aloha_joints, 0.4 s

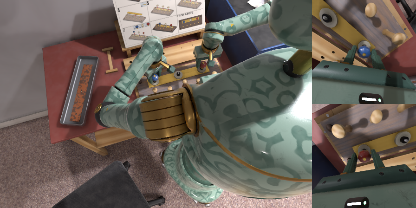R joints 82 17 -107 100 -132 86 65, 392 -32 67, 0 0 -100, 3 100 0, 43. L joints 30 37 -42 116 95 -134 -48, 378 209 67, -1 0 -100, -53 85 0, 44. Torso joints 368. Base. Camera -84 284 865, 38 -6 -92, -22 -98 -3
[0.517, 0.641, -0.724, 2.023, 1.655, -2.339, -0.839, 0.40, 1.438, 0.289, -1.862, 1.742, -2.302, 1.501, 1.127, 0.39, 0.368, 0.000, 0.000, 0.000]

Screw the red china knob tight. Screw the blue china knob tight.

[0.542, 0.664, -0.762, 2.028, 1.649, -2.301, 0.042, 0.40, 1.544, 0.250, -1.990, 1.746, -2.176, 1.358, 0.355, 0.39, 0.368, 0.000, 0.000, 0.000]
